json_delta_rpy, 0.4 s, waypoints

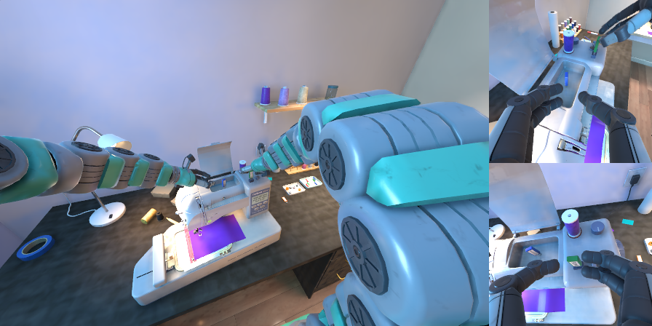R 588 -224 351, 68 21 -71, 13 -98 -17, 28, tips 0 -23 130, 12 22 130, -12 22 130. L 580 -40 349, 36 -72 -59, -90 -44 0, 22, tips 0 20 145, 12 -19 146, -12 -19 146. Camera 36 -26 763, 81 -25 -53, -29 -96 0

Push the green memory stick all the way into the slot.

{"right": {"position": {"x": 11.6, "y": 17.4, "z": 22.0}, "rotation": {"roll": -0.4, "pitch": -0.1, "yaw": 0.1}, "grip": 0.23, "thumb": {"thumb_x": 0.0, "thumb_y": -0.7, "thumb_z": -0.1}, "index": {"index_x": 0.0, "index_y": -0.1, "index_z": 0.1}, "middle": {"middle_x": 0.0, "middle_y": -0.8, "middle_z": -0.2}}, "left": {"position": {"x": 0.3, "y": 0.7, "z": 0.8}, "index": {"index_x": 0.0, "index_y": -0.1, "index_z": 0.0}, "middle": {"middle_x": 0.0, "middle_y": -0.7, "middle_z": 0.9}}}
